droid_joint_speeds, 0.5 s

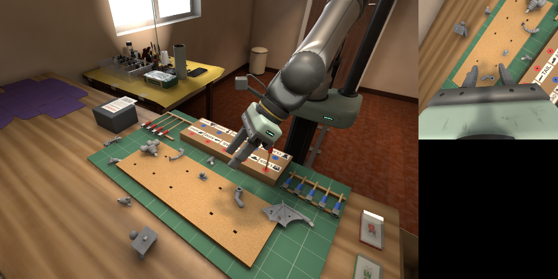R joints -14 46 -16 64 -18 49 -109, 777 -27 151, 41 -39 -83, -81 -58 -13, 47. Torso joints 449. Base. Camera 1122 138 491, -66 -44 -61, -56 83 0

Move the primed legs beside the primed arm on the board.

[0.09, 0.17, 0.00, -0.01, -0.27, -0.58, -0.32, 0.57, 0.000, 0.000, 0.000, 0.000]
